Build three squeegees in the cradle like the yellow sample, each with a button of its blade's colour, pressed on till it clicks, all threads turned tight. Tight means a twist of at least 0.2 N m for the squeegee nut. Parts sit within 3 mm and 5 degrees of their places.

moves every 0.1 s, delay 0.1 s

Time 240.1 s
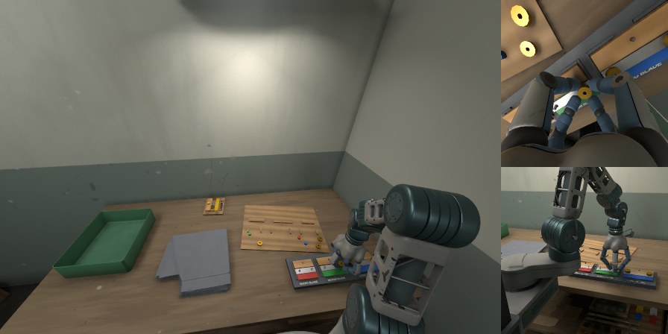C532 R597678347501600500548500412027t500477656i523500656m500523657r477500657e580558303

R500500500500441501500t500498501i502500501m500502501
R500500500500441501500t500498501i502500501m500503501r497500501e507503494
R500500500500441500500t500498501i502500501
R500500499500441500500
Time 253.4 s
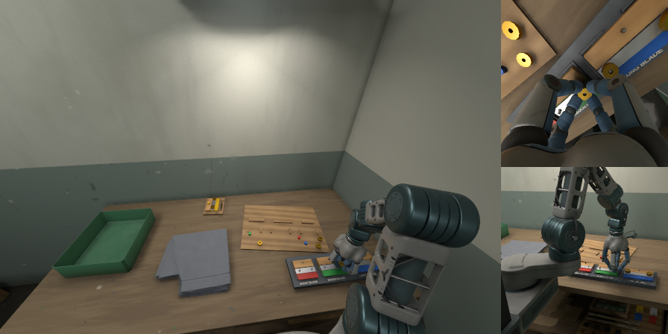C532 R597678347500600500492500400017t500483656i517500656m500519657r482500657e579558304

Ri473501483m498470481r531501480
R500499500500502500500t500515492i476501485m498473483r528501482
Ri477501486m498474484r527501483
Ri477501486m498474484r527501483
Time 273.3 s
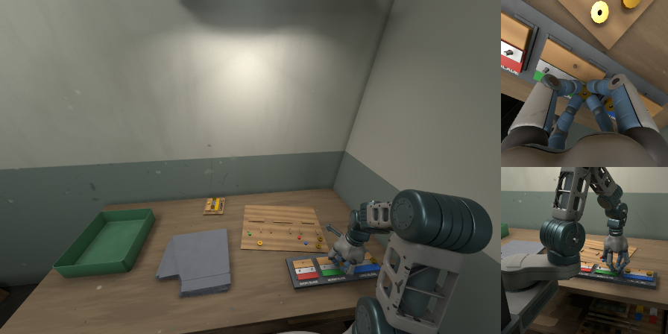C532 R597679347500600500597500476017t500483656i518500657m500518656r483500656e582559302

R501500500500528500500
R501500500500527500500
R501500500500527499500e500500499
R501500500500526499500
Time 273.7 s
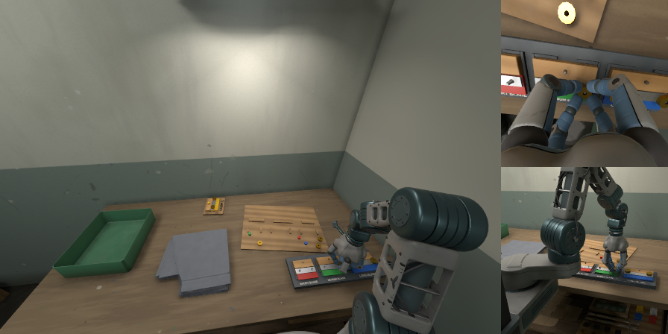C532 R597679347500600500581500441017t500483656i518500657m500518656r483500657e582559302

R501500500500517500500
hold
R501500500500502500500
hold
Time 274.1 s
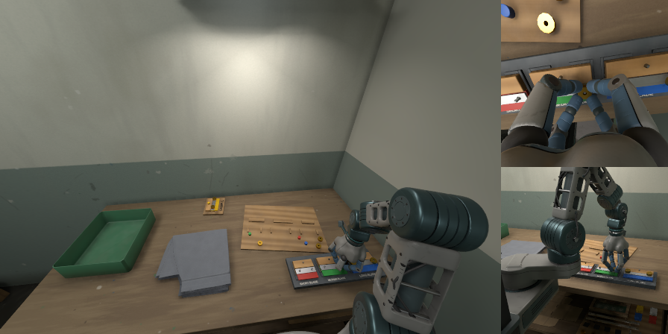C532 R596679347500600500568500426017t500482656i518500657m500518656r482500657e582559302

hold
Rt500510495i485500492m500485492r515500492
R501499500t500499500i501500500m500499500r501500500
Rt500498500i502500500m500502500r498500500
Rt500496500i504500500m500504500r496500500
Rt500495500i505500500m500506500r494500500
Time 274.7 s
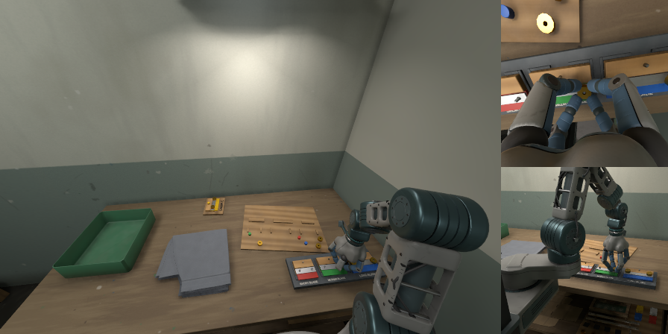C532 R597678347500600500567500426022t500479657i521500657m500520657r480500657e581559302

Rt500495500i506500500m500506500r494500499
Ri504500501m500504501r496500500
hold
R497495500500499500500
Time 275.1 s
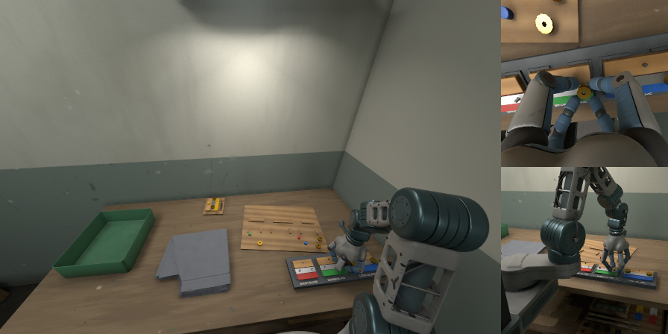C532 R597678347500600500567500426032t500474657i526500657m500525657r474500657e581559302

R494486502500496500500
R485484505500486500500
R473489510500472500500
R465494512500462500500
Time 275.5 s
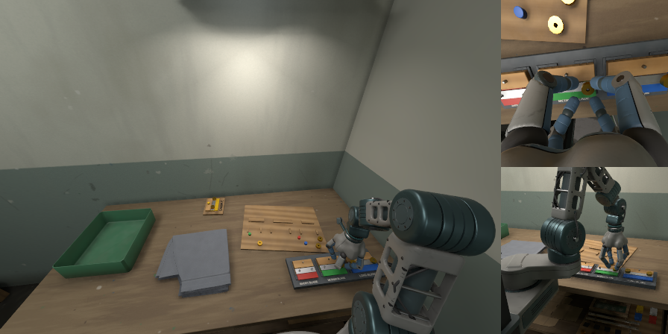C532 R592674349500600500577500436033t500474657i527500658m500526658r474500657e578557300

R463497513500459500500
R463499513500459500500
R463500514500459500500
R462500514500459500500
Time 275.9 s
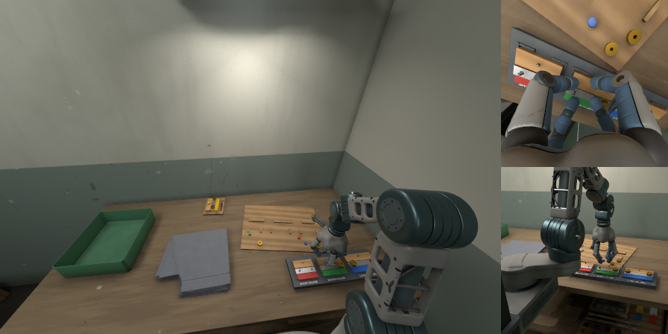C532 R577672354500600500600500491033t500474657i527500658m500526658r474500657e572557303

R462500513500459500500
R463500513500459500500
R463500513499459501500
R463500513499459501500
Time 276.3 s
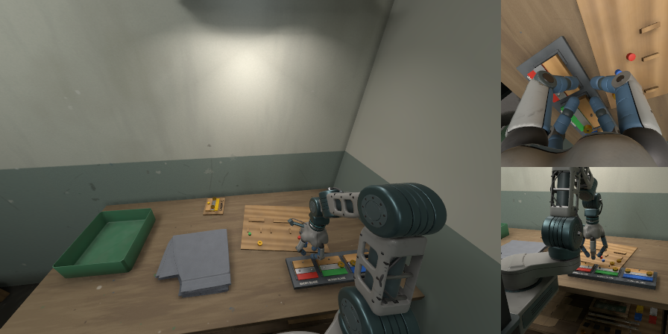C532 R563672359501600500590499543033t500474657i527500658m500526658r474500657e568557307

R463500513500459500500
R463500513501459500500e486506512
R462500513500459500500
R463500513500459500500
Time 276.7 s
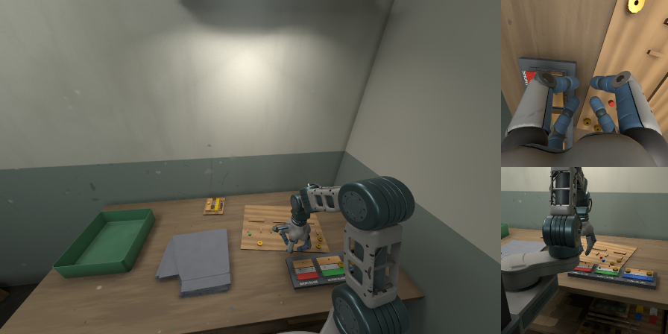C532 R545672365500600500542500591033t500474657i527500658m500526658r474500657e559560314

R462501514500459501500
R463501513500459501500
R464502513500459500500
R463503513500460500500
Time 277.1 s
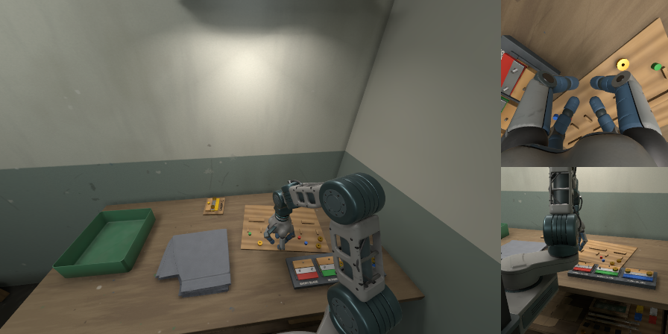C532 R529673371500600500483500598033t500474657i527500658m500526658r474500657e551562321

R463506513500463500500
R468509511501473501500
R476512509501487501500
R485511505
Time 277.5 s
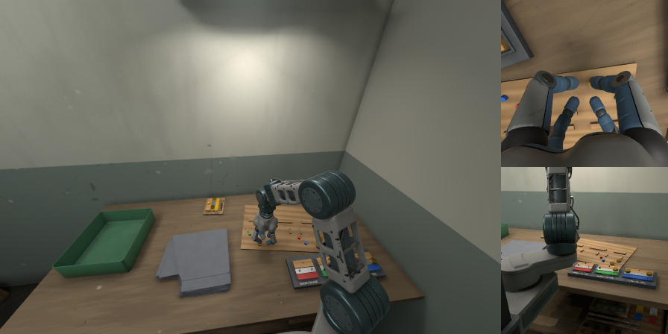C532 R514676376500600500440500580033t500474657i527500658m500526658r474500657e542566328

R494505502500500500500
R499501500
hold
hold
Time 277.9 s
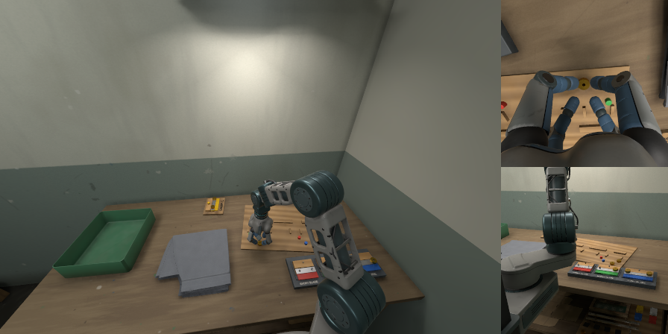C532 R512678377500600500439500580033t500474657i527500658m500526658r474500657e540567329

R501507500500499500500
R501514500500498500500
R501516500500497500500
R501514500
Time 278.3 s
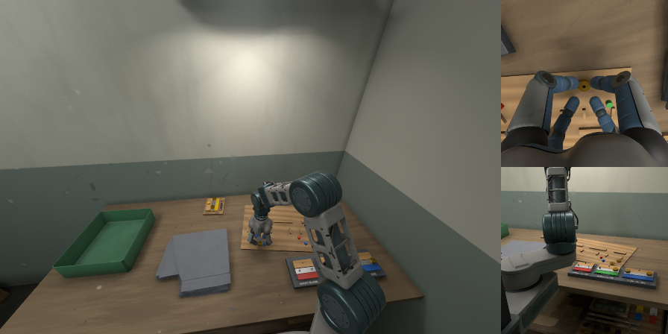C532 R512682377500600500438500578033t500474657i527500658m500526658r474500657e539569331

R501510500
R500507500
R500504500
hold
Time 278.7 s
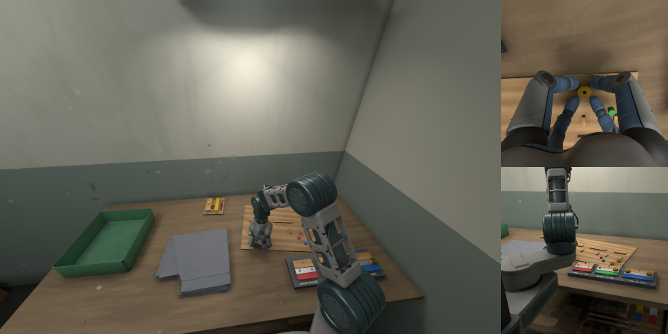C532 R512686377500600500437500578033t500474657i527500658m500526658r474500657e539570333

hold
hold
Rt500504501i494500500m500495500r504500501
hold
Rt500504500i494500500m500495500r505500500
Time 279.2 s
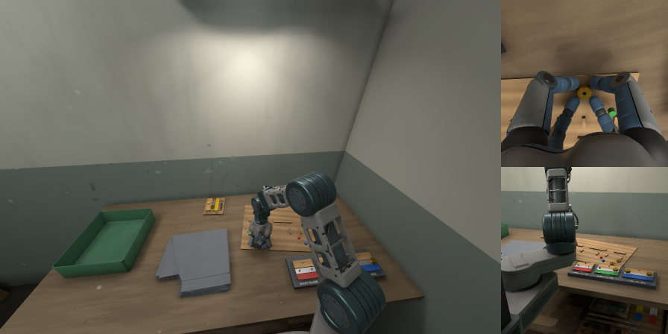C532 R512686377500600500437500578028t500477658i523500658m500523658r476500658e539570333

Ri496500499m500497499r504500499
Rt500506497i491500496m500491496r510500496
Rt500510496i485500493m500485493r515500493
R502495499500498500500t500511495i483500491m500483492r517500491
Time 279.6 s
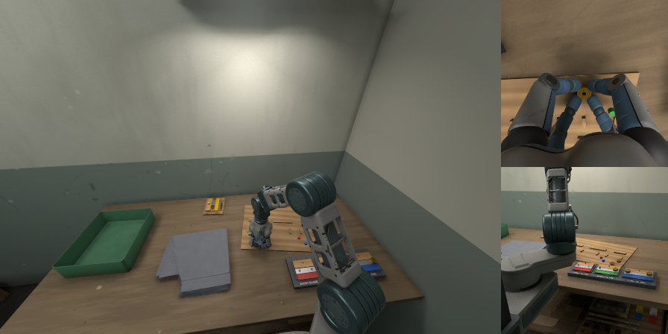C532 R512686377500600500437500578020t500480656i519500657m500519656r480500657e539570333

R506486497500496500500i483500491m500484492
R517483491500487500500i484500492m500485493
R531488484500473500500t500508496i485500492m500486493r515500492
R540494479500463500500r514500493e530491477
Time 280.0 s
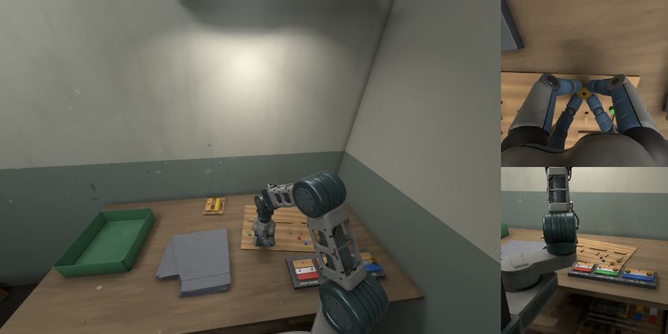C532 R517681375500600500426500568018t500481656i518500657m500518656r481500656e542567329

R543496478500460500500
R544494477500460500500
R544492477500459500500
R544489477500459499500
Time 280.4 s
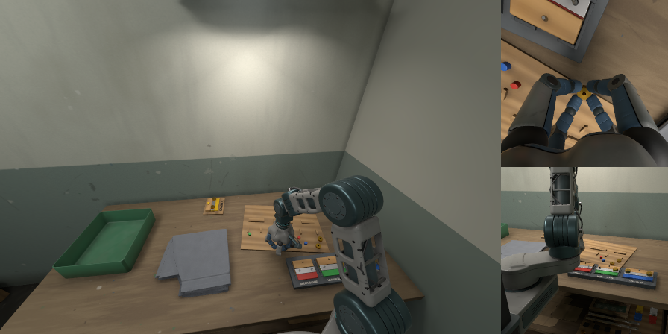C532 R535679365499600501401499516018t500481656i518500657m500518656r481500656e555563319

R544487477499459499500
R543488477499459499500
R544490477500459500500
R544494477500460500500
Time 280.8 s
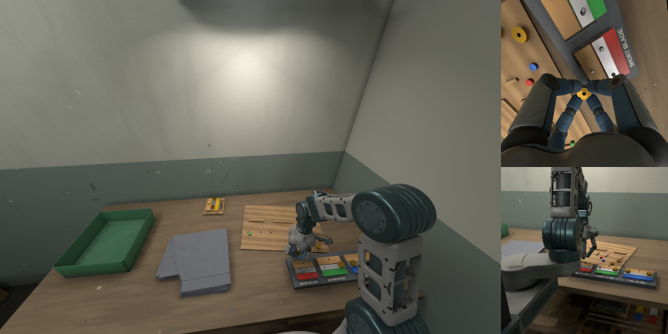C532 R556673354500600500413500450018t500481656i518500657m500518656r481500656e568558303

R543498477499460499500
R537501480499468499500
R529502485500483500500
R519503490
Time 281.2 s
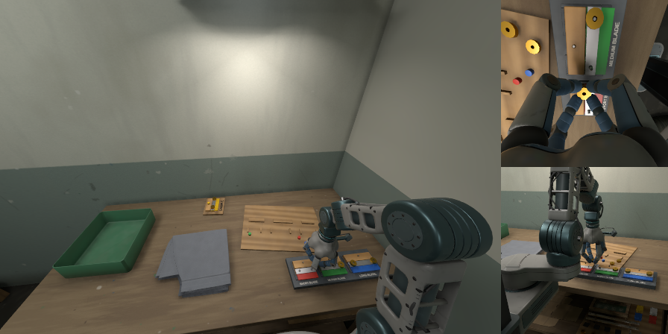C532 R572673345499600500442500418018t500481656i518500657m500518656r481500656e575557294

R509502496
hold
hold
R505501501
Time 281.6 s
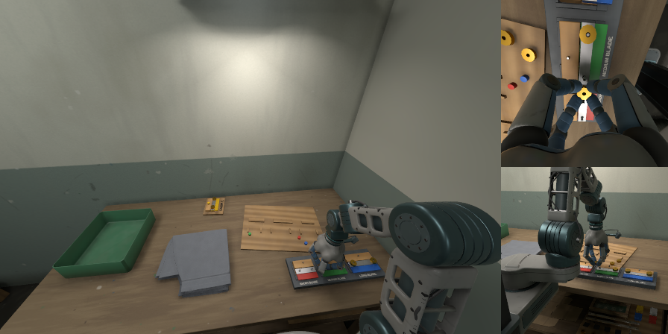C532 R575674344500600500443500418018t500481656i518500657m500518656r481500656e576557294

R510502502
R511503502
R507503501
R503503501
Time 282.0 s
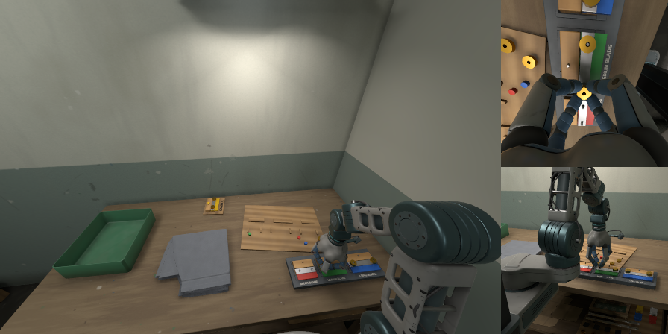C532 R578675345500600500443500418018t500481656i518500657m500518656r481500656e577558295

R501503500
R500504500
R500505500
R500505500
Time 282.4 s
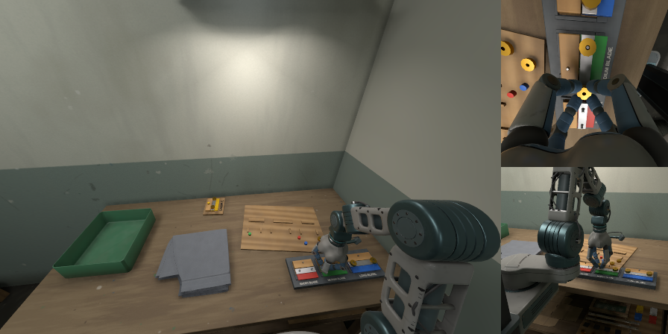C532 R579677345500600500443500418018t500481656i518500657m500518656r481500656e577558296

R500504500
hold
hold
hold
R500500500500505500500t500513493i477500487m500477487r523500487
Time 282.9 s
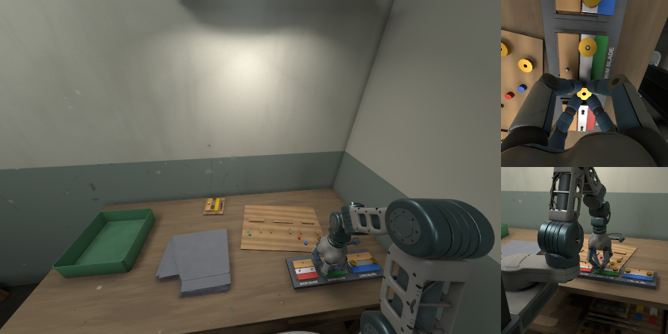C532 R579678345500600500443500418018t500481656i518500656m500518656r481500656e577559297

R500500500500512500500t500517491i473500483m500473483r527500483
R500500500500522500500i472500482m500472482r528500482
R500500500500531500500
R500500500500543500500e500501499
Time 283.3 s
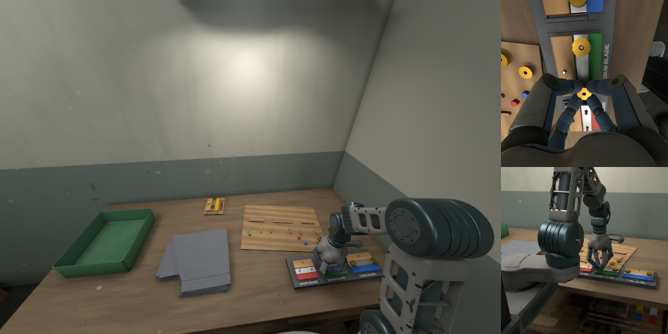C532 R578678345500600500425500434017t500482656i517500656m500518656r482500656e577558297

R500500500500553500500
R500500500500558500500
R500500500500559500500
R500500500500559500500
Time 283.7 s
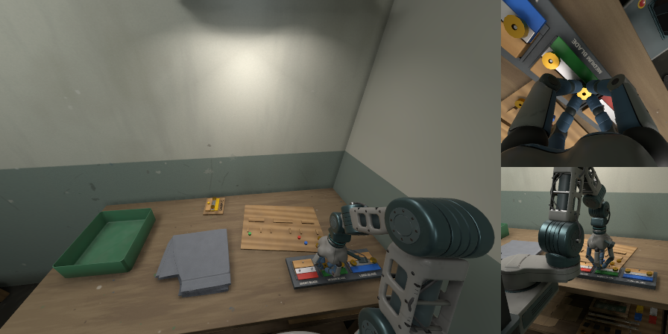C532 R578678345500600500400500505017t500482656i517500656m500518656r482500656e576558297

R500500500499559500500
R499500501499558500500e500500501
R499500501500558500500
R500500500501559500500
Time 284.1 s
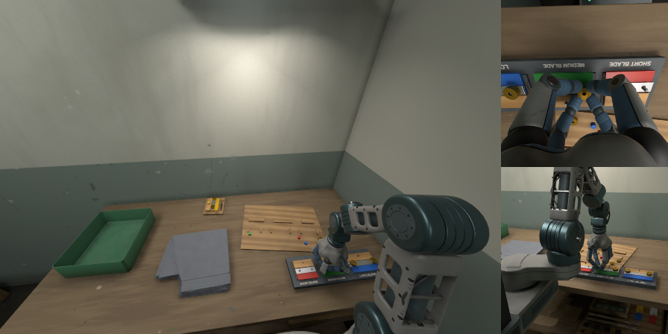C532 R578678345500600500439500579017t500482656i517500656m500518656r482500656e576558298

R500500500500559500500
R500500501500558500500
R500500500500558501500e501500500
R500500500500559500500
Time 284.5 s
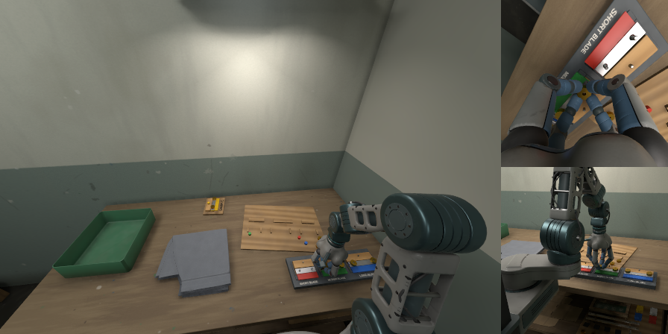C532 R578678345500600500520500598017t500482656i517500656m500518656r482500656e575557299

R500500500500559500500
R499500501500558500500e502501499
R500500500500558500500
R500500500501559500500
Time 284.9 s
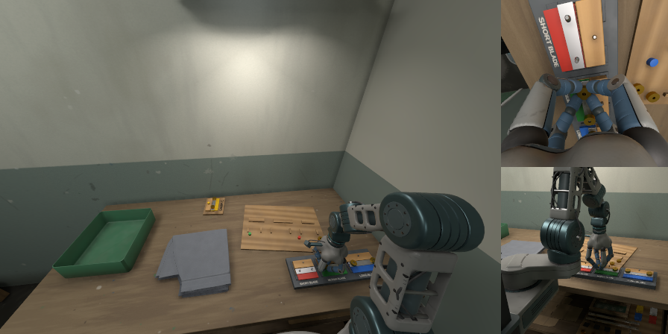C532 R578678345500600500582500558017t500482656i517500656m500518656r482500656e576557299

R500500501500559500500e501500499
R500500500500558500500
R500500500501558500500
R500500501500559500500e500500499
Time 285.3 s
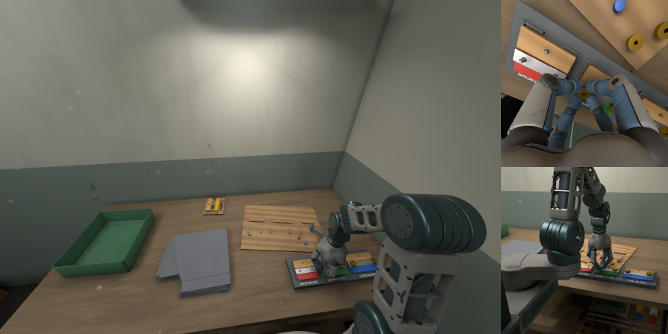C531 R578678345500600500597500476017t500482656i517500656m500518656r482500656e575558299

R500500500500559500500
R500500500500559500500
R500500501500555500500
R500500501500535500500
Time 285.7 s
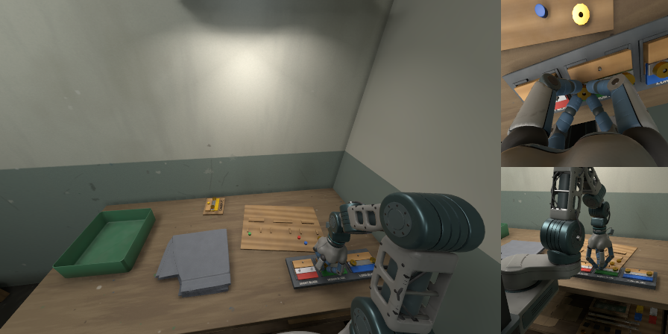C532 R578678345500600500535500406017t500482656i517500656m500518656r482500656e575557300

hold
hold
hold
R500499501500498500500t500508496i485500492m500485492r515500492
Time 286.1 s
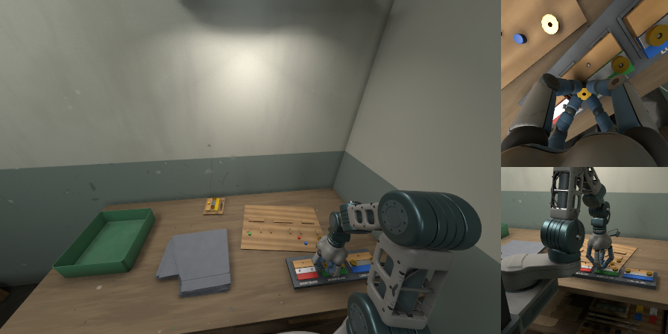C532 R578678345500600500515500401017t500482656i517500656m500518656r482500656e574557300

R500499501500496500500t500501500i499500500m500501500r500500499
R500499501500488500500t500498500i502500500m500502500r498500500e504501496
R499499500500478500500t500496500i504500500m500504500r496500500
R499499500500463500500
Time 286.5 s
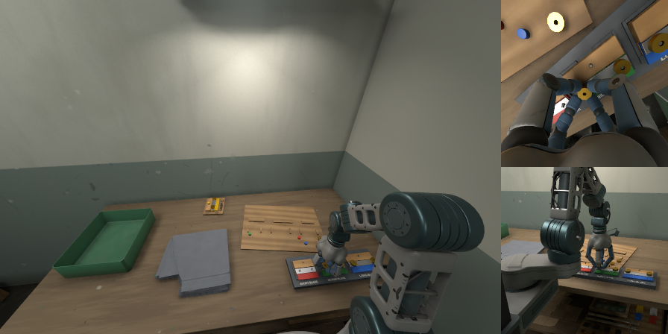C532 R578678345500600500527500404021t500480656i520500657m500521657r479500656e575557299

R499499500500449500500
R500500500500442500500
R500500499500441500500
R500500500500441500500t500499500i503500500m500501500r499500500
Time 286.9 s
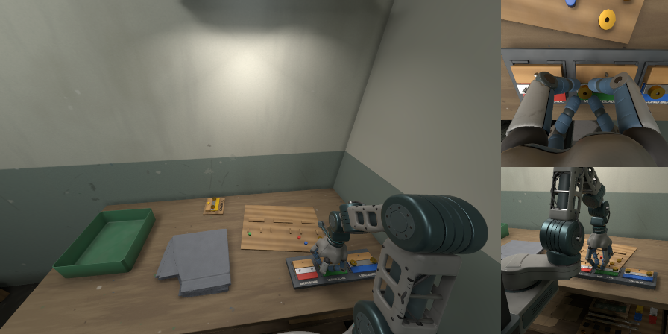C532 R578678345500600500585499447026t500477656i522500657m500523656r477500656e576558299

R500500500500441501500t500498501m500503501r498500501
R500500500500441501500t500498501i503500501
R500500499500441500500t500498501i502500501r498500501
R500500500500441500500t500498501
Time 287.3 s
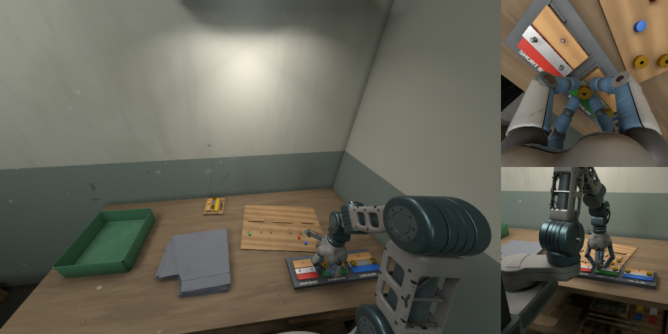C532 R578678345500600500591500541031t500475657i525500657m500525657r475500657e576558298

R500500500500441500500i501500500m500501500r498500500
R500500500500441500500e503503496
R500500500500441500500r499500500
R500500499500441500500
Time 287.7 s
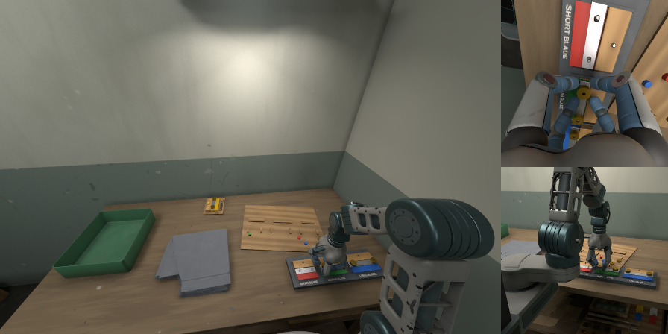C531 R578678345500600500528500596033t500474658i526500657m500526657r474500657e577559297

R500500501500441500500
R500500501500441500500
R500500500500441500500
R500500500500441500500
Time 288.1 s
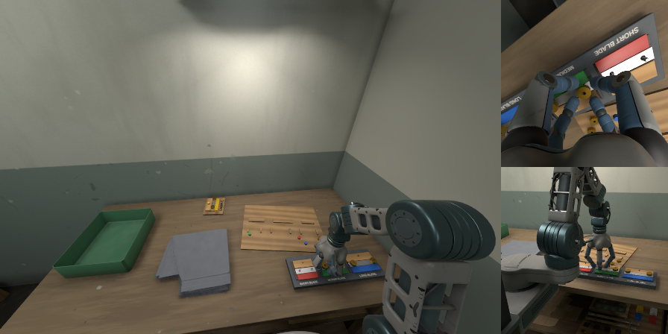C532 R578678345500600500444500583033t500474658i526500657m500526657r474500657e577559297

R500500500500441500500
R500500500500441500500
R500500500500441500500
R500500500500441500500
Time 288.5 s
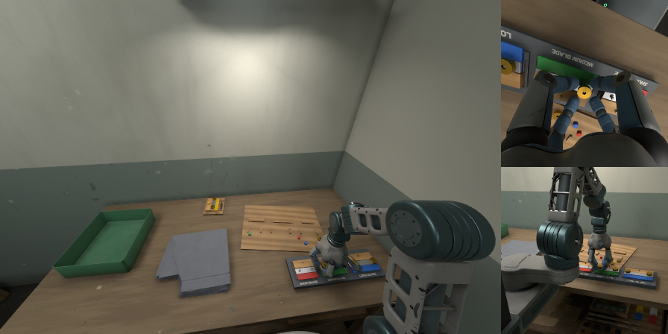C532 R578678345500600500402500522033t500474658i526500657m500526657r474500657e577559297

R500500499500441500500e501503496
R500500499501441500500
R500499500501441500500
R499499501500441500500
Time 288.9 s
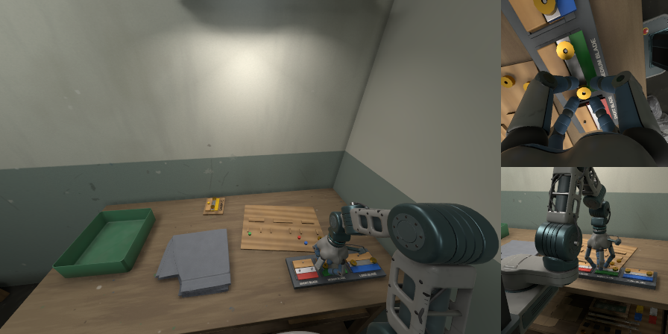C532 R578677345500600500427500431033t500474658i526500657m500526657r474500657e578560296

R499500501500445500500
R500500500500466500500
R501500500500487500500
R500500500
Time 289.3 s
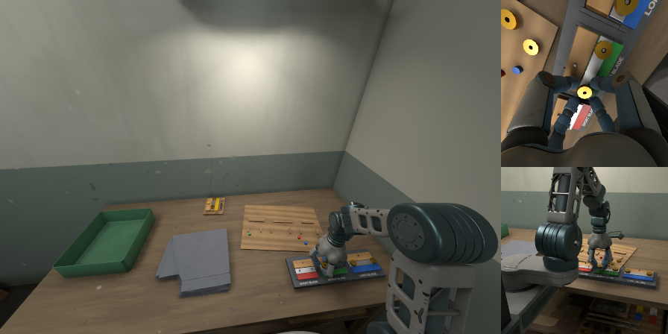C532 R578677345500600499472499404033t500474658i526500657m500526657r474500657e578560296

hold
hold
R500500500501502500500t500505500i496500500m500496500r504500500
R501500500500503500500
R501500500500506500500t500505500i496500500m500496500r505500500
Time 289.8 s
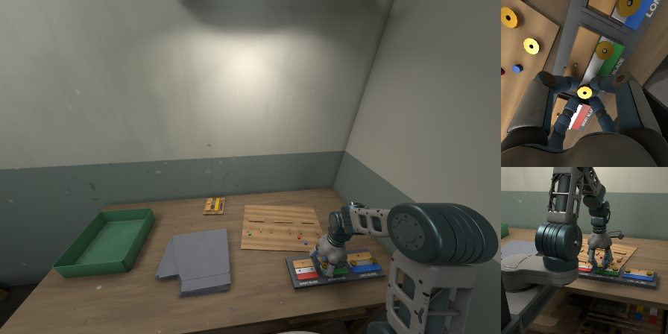C532 R578678345500600500470500404029t500476658i525500657m500524657r475500657e578560296

R500500500500510500500t500505500i495500500m500496500r505500500
R500500500500517500500t500505500m500496500r505500500
R500500500500526500500t500501500i495500500m500496500r505500500
R500500500500539500500t500502499i498500499m500499499r501500499
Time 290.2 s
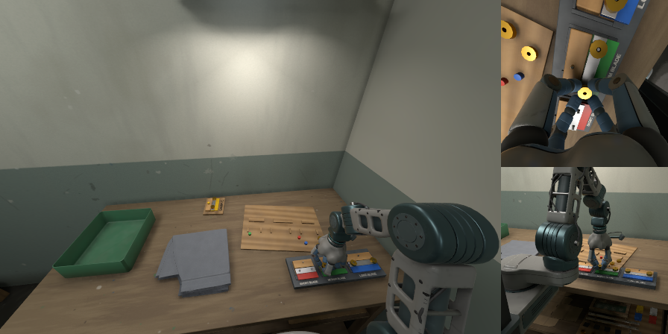C532 R578677345500600500452500412021t500481658i521500658m500521658r480500658e578560296

R500500500500551500500t500509495i487500494m500487494r512500494
R500500500500557500500t500517491i477500487m500477487r523500487e500500500
R500500500500558500500t500521488i470500481m500470481r530500481
R500500500500559500500
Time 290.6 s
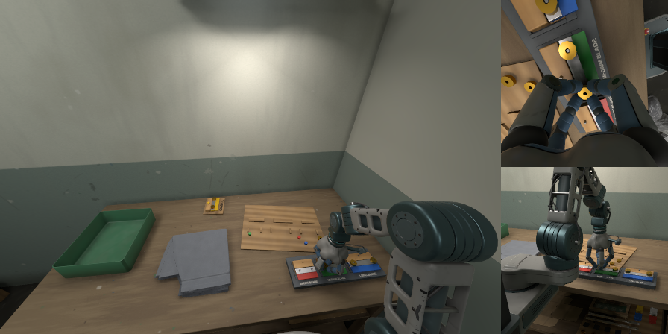C532 R578678345500600500405500468017t500483657i518500657m500519657r482500657e578559296

R500500500499559500500t500519489r528500482
R500500500500558500500i472500482m500472482e501502498
R500499500500558500500
R500499500500558500500
